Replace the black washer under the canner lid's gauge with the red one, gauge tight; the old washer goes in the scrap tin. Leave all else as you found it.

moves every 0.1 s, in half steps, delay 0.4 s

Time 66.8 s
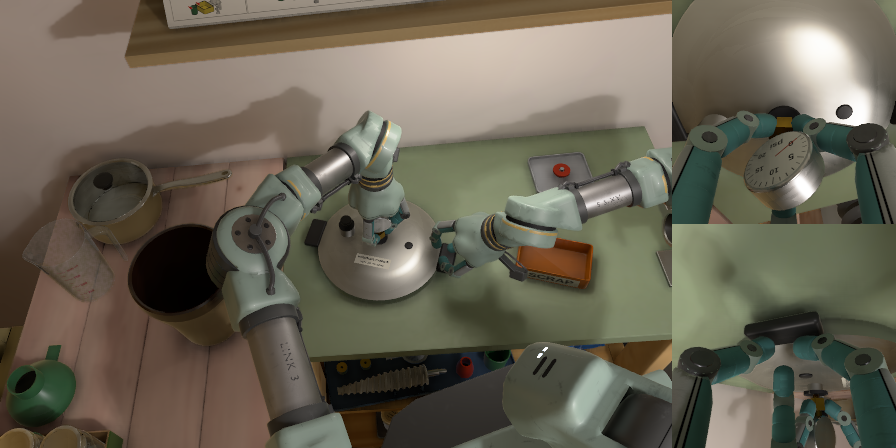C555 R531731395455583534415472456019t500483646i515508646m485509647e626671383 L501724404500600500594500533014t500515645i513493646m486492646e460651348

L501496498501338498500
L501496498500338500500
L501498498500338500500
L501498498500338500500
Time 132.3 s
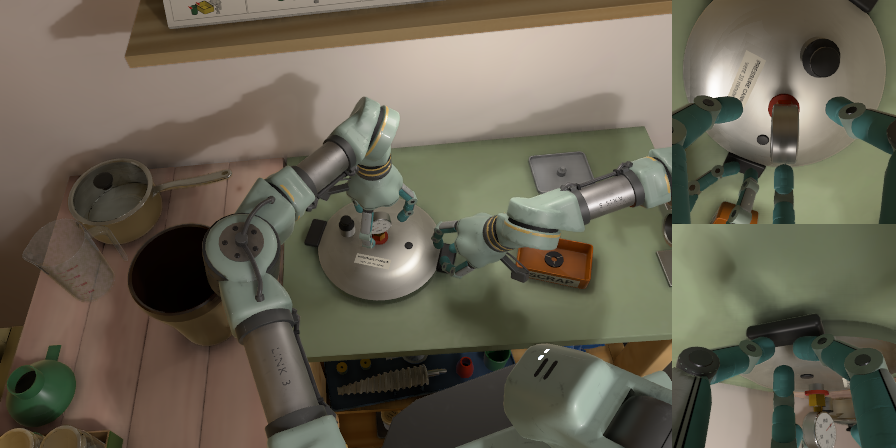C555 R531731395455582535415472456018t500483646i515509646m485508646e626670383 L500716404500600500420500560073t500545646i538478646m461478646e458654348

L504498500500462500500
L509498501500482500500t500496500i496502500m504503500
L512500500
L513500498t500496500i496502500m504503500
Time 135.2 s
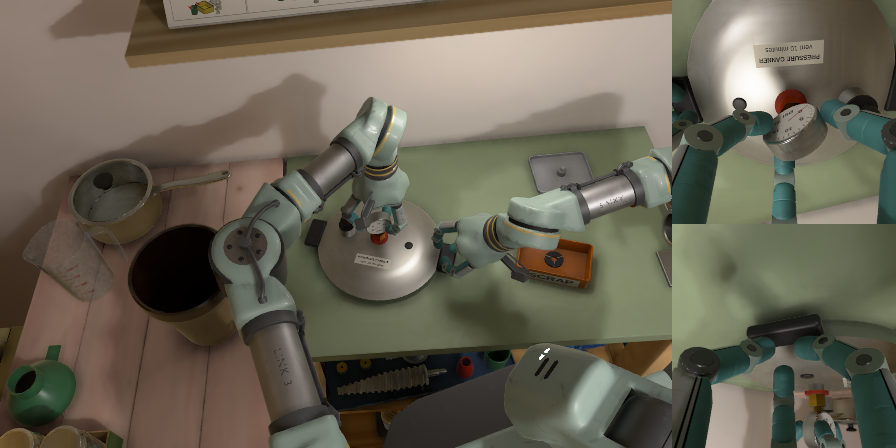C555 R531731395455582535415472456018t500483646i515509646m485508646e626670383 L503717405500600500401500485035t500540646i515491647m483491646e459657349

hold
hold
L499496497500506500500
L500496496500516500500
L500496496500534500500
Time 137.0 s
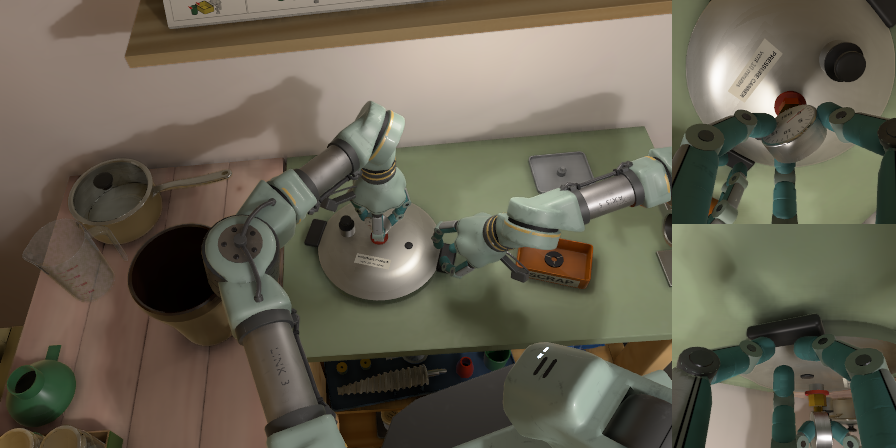C555 R531731395455582535415472456018t500483646i515509646m485508646e626670383 L502717403500600500427500569029t500536645i514493645m485493645e458654348

L493494493500578500500
L493494493500578500500
L493496493500578500500
L493496496500578500500
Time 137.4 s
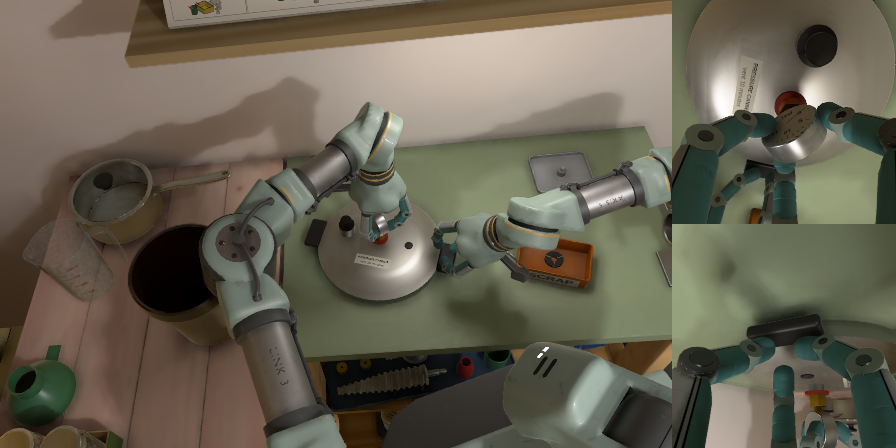C555 R531731395455582535415472456018t500483646i515509646m485508646e626670383 L501718402500600500460500592029t500536645i514492645m485493645e457652347

Ri504499501 L493494496500578500500
L493494496500578500500i465517472m537517470
L492494497500578500500
L492494497500578500500
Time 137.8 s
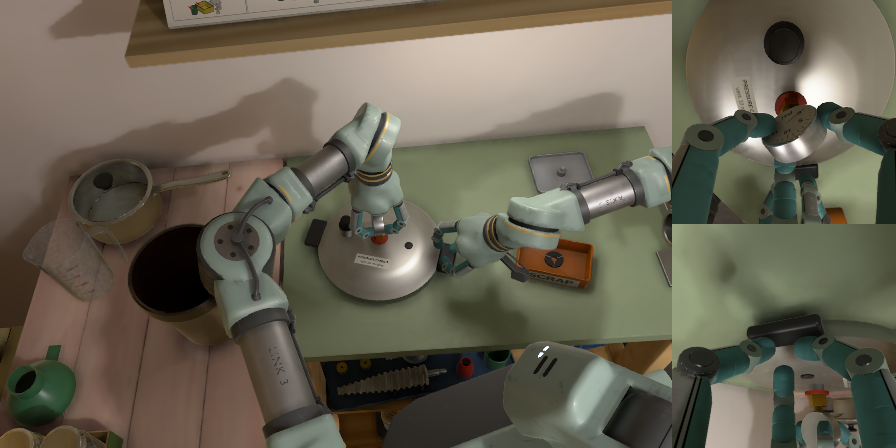C555 R531731395455582535415472456018t500483646i515509646m485508646e626670383 L500718402500600500499500600029t500536645i514492645m485493645e457651347

L492494497500578500500
L492494497502578501500
Ri504499502 L491494499500578500500
L493494500500578500500
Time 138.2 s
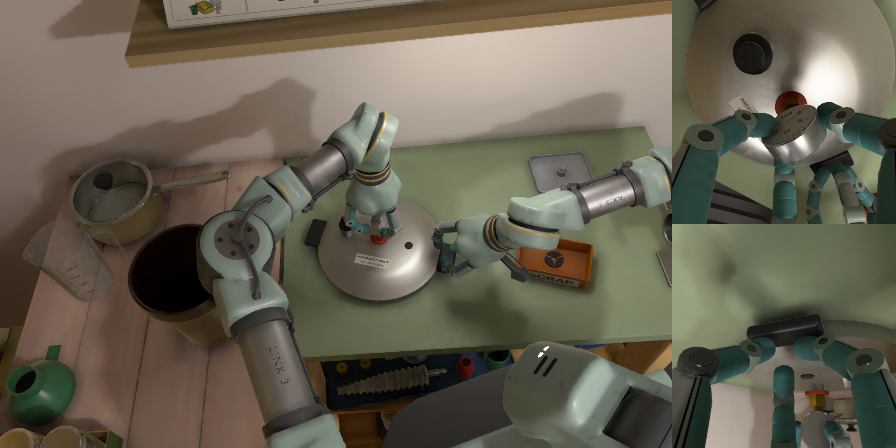C555 R531731395455582535415472456018t500483646i515509646m485508646e626670383 L500718402500600500534500594029t500536645i514492645m486492645e457650347

L493494500500578500500
L493494500500578500500
Ri505499501 L493494500500578500500
L494494501500578500500
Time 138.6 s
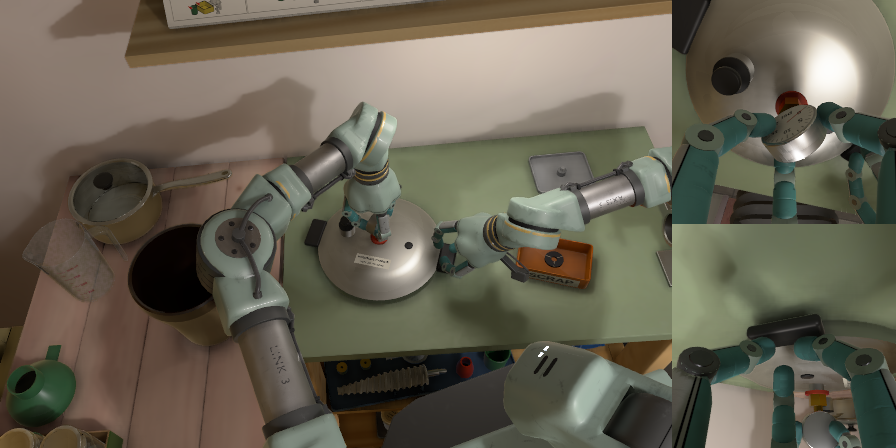C555 R531731395455582535415472456018t500483646i515509647m485508646e626670383 L499718403500600500572500570029t500536645i514492645m486492645e457649347

L493494503500578500500
L493494503500580500500
L493494503500580500500
Rt500492504 L495494504501580498500
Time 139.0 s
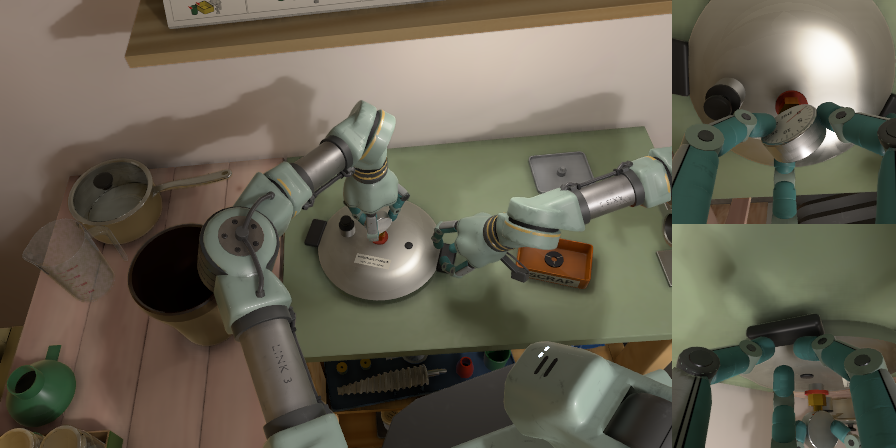C555 R531731395455582534415472456018t500483646i515509647m485508646e626670383 L499718403500600500591500541029t500536645i514492645m486492645e458648347

Ri505498502 L496494502501578498500
L496494502501580498500
L496494502500580500500t500470487m539515469
L496494502500580500500
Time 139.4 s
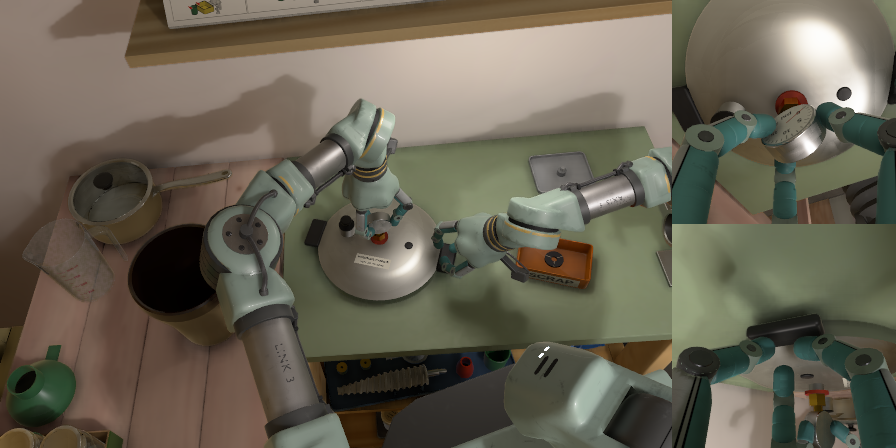C555 R531731395455582535415472456018t500483646i515509646m485508646e626670383 L499718404500600500600500502029t500536645i513492645m485493646e459648347

L497494501500580500500i469519473m541514469
L497494501500576500500
Ri505498501 L496494500501562498500i472520474m543512468
Rt500491503 L494494499501544498500
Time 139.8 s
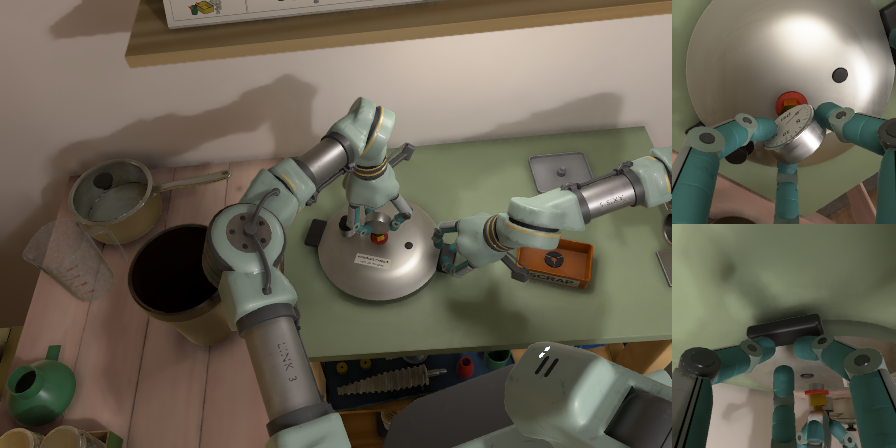C555 R532731395455582535415472456018t500483647i515509647m485508646e626670383 L499718405500600500591500459030t500536645i510490645m482494646e460647347

Li475522476m545511468
hold
Lt500472488i476523476m547510467
hold
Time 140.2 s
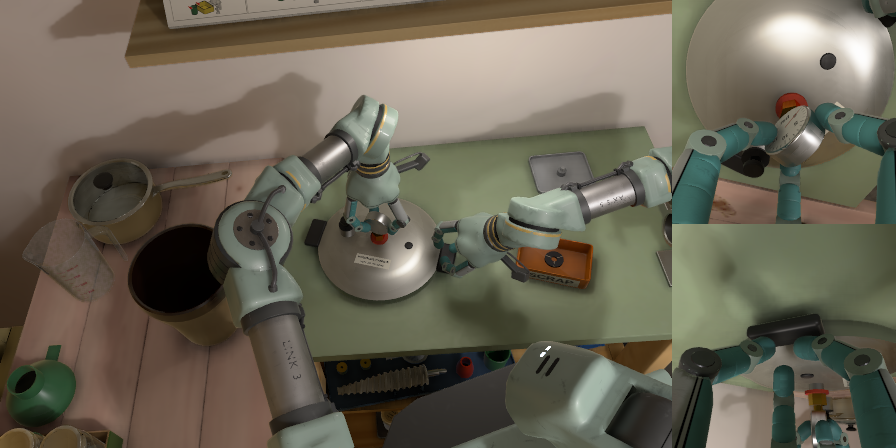C555 R532731395455582534415472456018t500483647i515509647m485508646e626670383 L500718406500600499575500434030t500535645i507489644m479495646e461647348

hold
Lt500485495i486512490m529506486
Lt500499500i499500500m501500500
Lt500501500i501499500m499499500
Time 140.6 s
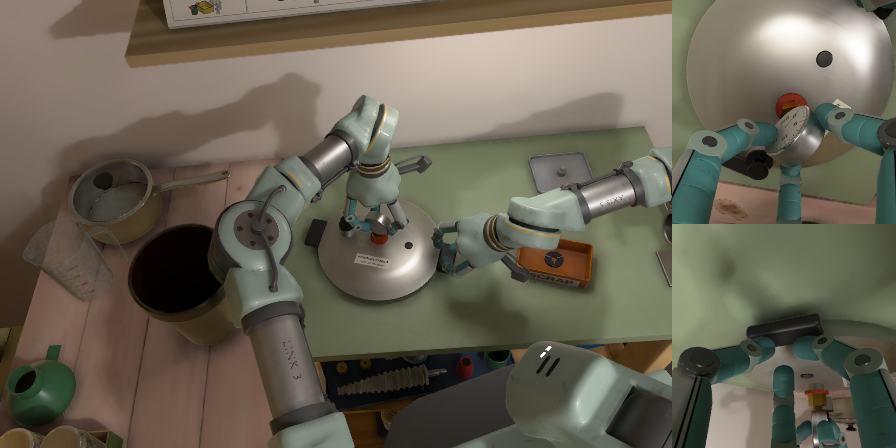C555 R531731395455582535415472456018t500483646i515509647m485508646e626670383 L500718406500600500572500430030t500535645i507490644m479495646e461647348

Lt500502500i502499500m499499500
Ri505499501 L490498496500506500500t500502500i503499499m498498500
Rt500492503 Lt500507500i511495500m491492500
L494498499t500515500i528488500m485486500
Lt500515500i526490501m487487500
Lt500506501i517494501m492491500
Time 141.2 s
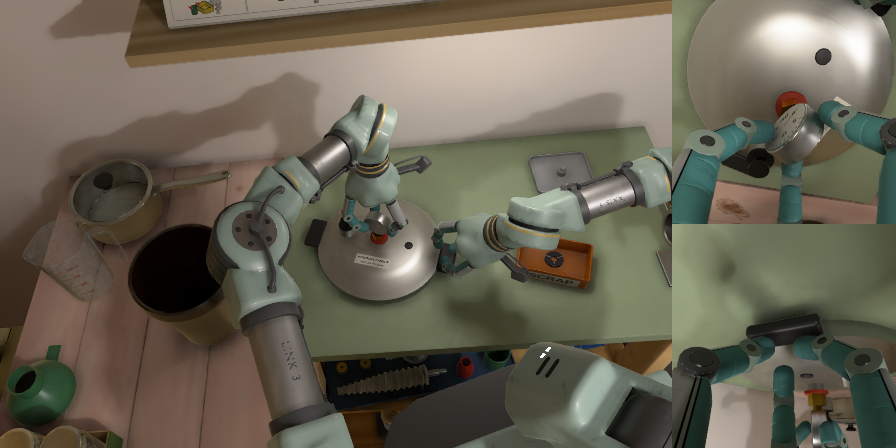C555 R531731395455582535415472456018t500483646i515508647m485508646e626670383 L499717406500600500570500429036t500539646i510488646m477495647e461647347

Lt500497501
Lt500493500i502500500
Rt500493502i505500501 Lt500493500m500499500
Lt500493500
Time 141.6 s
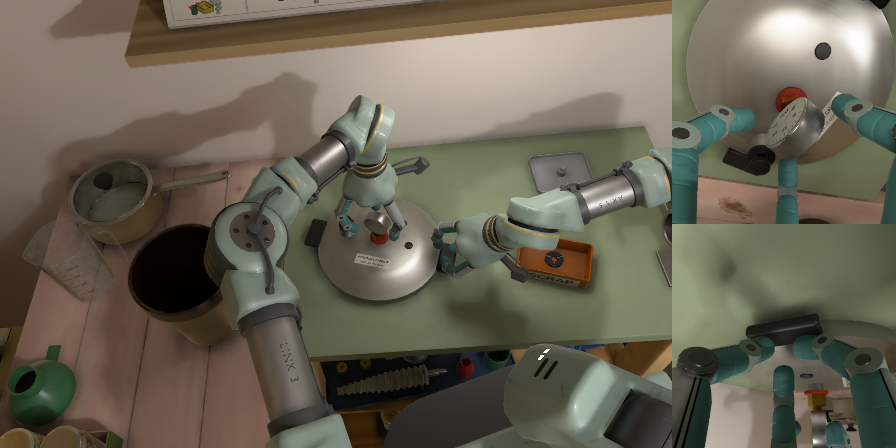C555 R531731395455582535415472456019t500483646i515508646m485508646e626670383 L499717406500600500569500428069t500552646i531479646m465483647e461647347

Rt500493503
Ri504500502
Rt500499501i498499500m504498499
Rt500505498i492496496m509495495 L500498496
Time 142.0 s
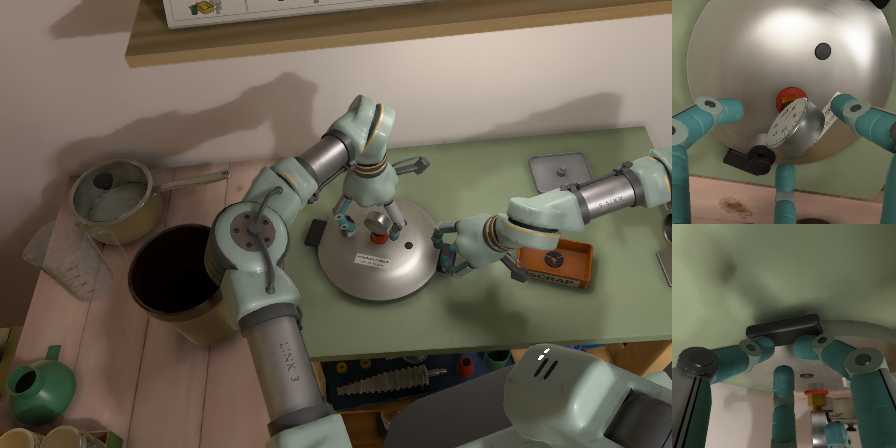C555 R531731395455582535415472456019t500483646i515508646m485508646e626670383 L499717406500600500569500428073t500548647i537478646m462479647e461647347

Rt500508497i488493494m512493494 L504498493
R498502496t500505498i492495496m507496496 L505494492
R498486496t500493504i506503504m492505504 L505486492
R499468494t500489505 L503470492
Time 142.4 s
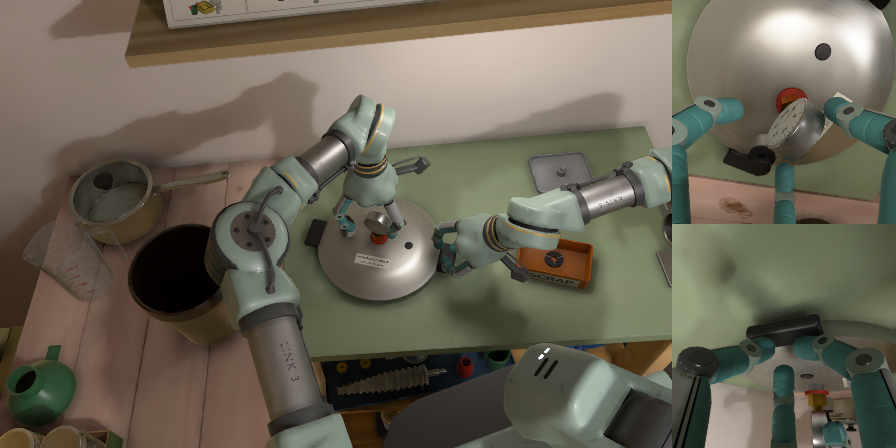C555 R532731395455583535415472456013t500485645i513508645m488507645e626670383 L499717406500600500569500428070t500543647i537478646m462479647e461647347

R500452496t500489505 L501452494
R505442492499500497500t500487502i510506501m490506501 L501440494
R512440484498500496500t500485500i515509500m486508500e505454496 L501436491
R521436473495500492500 L505440477
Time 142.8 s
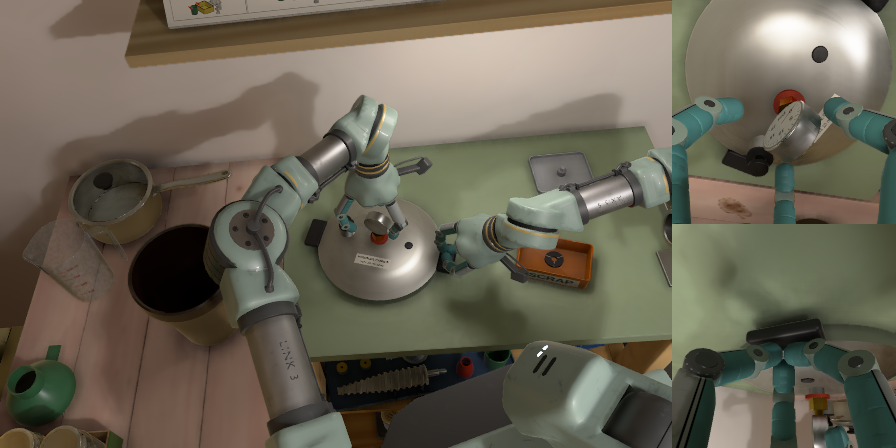C555 R531731395456583534415472456012t500485646i512506646m488507645e626669383 L500716405500600500569500428070t500543647i537478646m462479647e461646347

R531434461492500490500t500494499 L511446455
R538428451491500488500 L521450428
R543424446490500486500i501501500 L529452400e458464469
R544426445488500485500 L535450383
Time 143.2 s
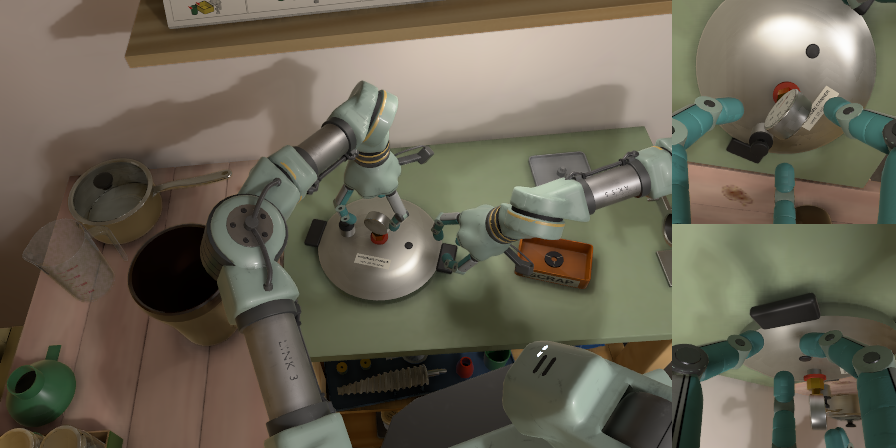C555 R533724394456584533414473456039t500470647i523513647m477513646e627665382 L500708405500600500569500428070t500543647i537478646m462479647e461642346

R543430449488500485500 L537448372
R536440457490500486500 L538448371
R528456466 L537450372
R516470477 L532456388
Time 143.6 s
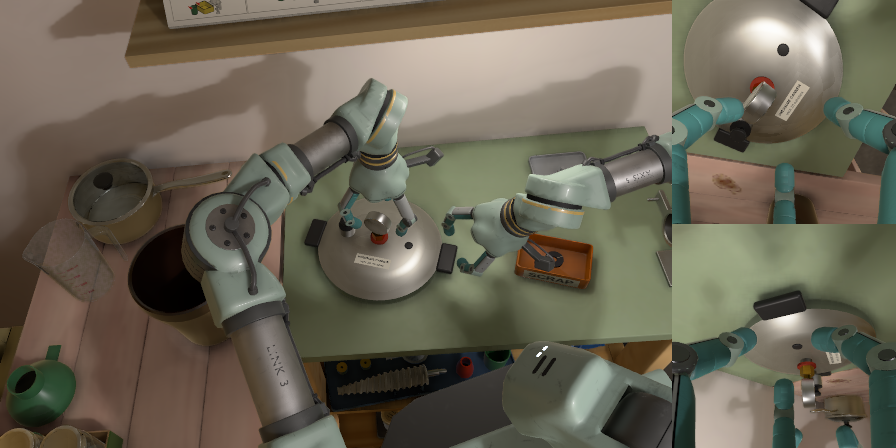C555 R538714388461587530413476458049t500467647i529516647m472516646e629656381 L503701395500600500569500428070t500543647i537478646m462479647e458636342

R508484486498498496500 L523464413
L515476441
L508486468
hold
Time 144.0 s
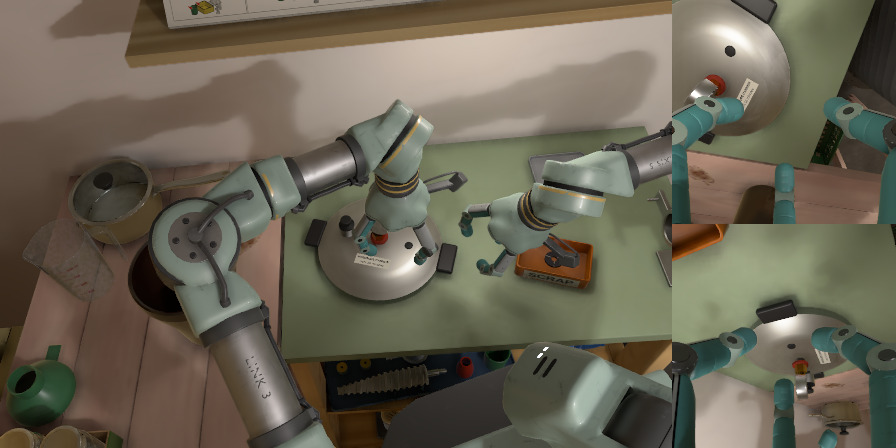C555 R544705381467591525411479459050t500467647i529517647m472516646e632649378 L509694376500600500569500428070t500543647i537478646m462479647e452629337

hold
hold
hold
hold
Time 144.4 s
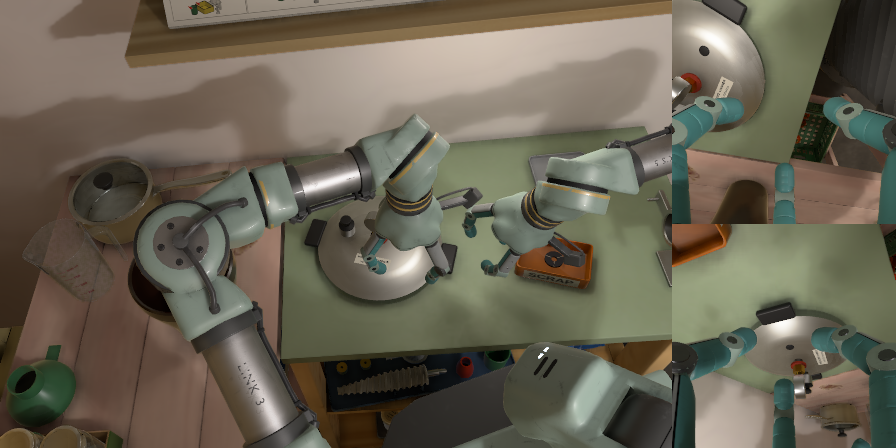C555 R545704380468592524411480458050t500467647i529517647m472516646e633647377 L512690367500600500569500428070t500543647i537478646m462479647e450626334

hold
hold
hold
hold
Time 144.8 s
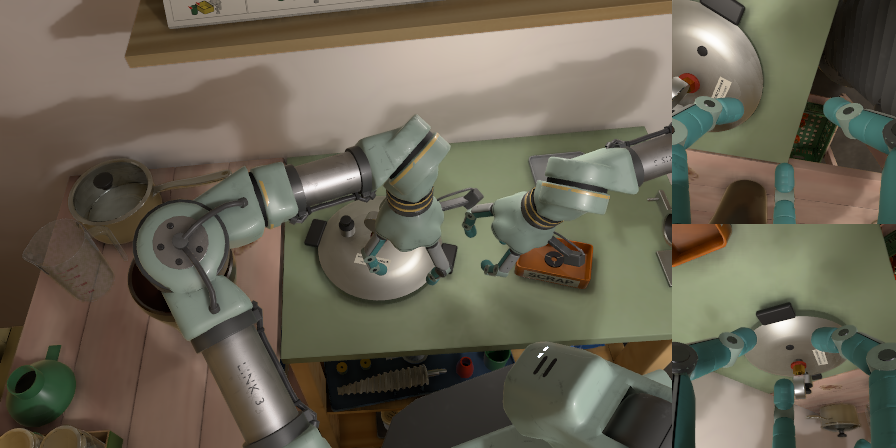C555 R545704380468592524411480458050t500467647i529517647m472516646e633647377 L512690367500600500569500428070t500543647i537478646m462479647e450625334

hold
hold
hold
hold
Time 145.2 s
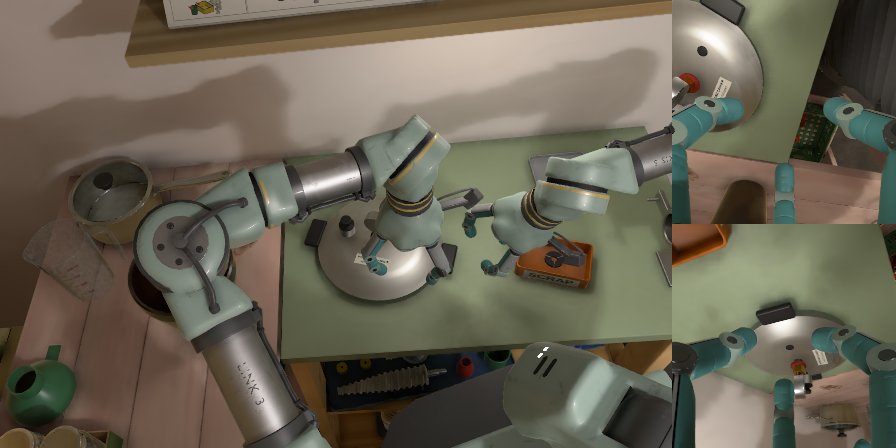C555 R545704380468592524411480458050t500467647i529517647m472516646e633647377 L512690367500600500569500428070t500543647i537478646m462479647e450625334

done
